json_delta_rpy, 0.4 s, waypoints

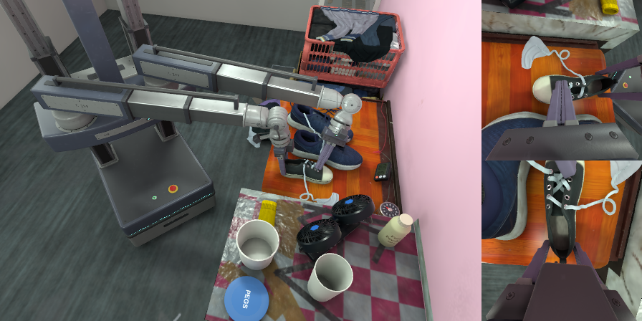R 570 415 32, 15 14 -98, 69 -72 0, 48. L 653 503 68, 20 -52 -83, -68 -68 27, 0. Camera 1034 -57 912, -52 31 -80, 53 85 -1

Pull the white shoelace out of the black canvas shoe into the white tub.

{"right": {"position": {"x": 0.2, "y": 0.1, "z": 0.0}, "rotation": {"roll": 0.1, "pitch": 0.1, "yaw": 0.0}, "grip": 0.49}, "left": {"position": {"x": -25.5, "y": 18.3, "z": 11.7}, "rotation": {"roll": -4.2, "pitch": -1.6, "yaw": 0.1}}}
